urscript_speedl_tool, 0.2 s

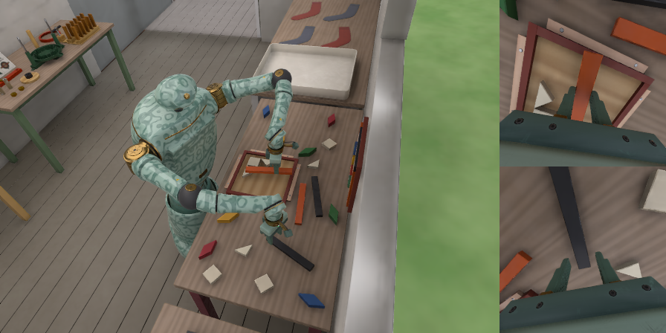R -7 1183 696, 0 100 -1, -66 -1 -75, 47. L 19 1169 1041, 0 100 -1, -14 -1 -99, 28. Base. Camera 1242, -7 74 67, 100 9 0

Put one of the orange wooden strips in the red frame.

speedl(in_tool([0.000, 0.000, 0.000, 0.00, 0.00, 0.00]), a=5) # right
rq_move(146) # right
speedl(in_tool([0.003, -0.230, 0.001, 0.02, -0.01, 0.36]), a=5) # left
rq_move(212) # left
set_base([0.000, 0.000, 0.00])
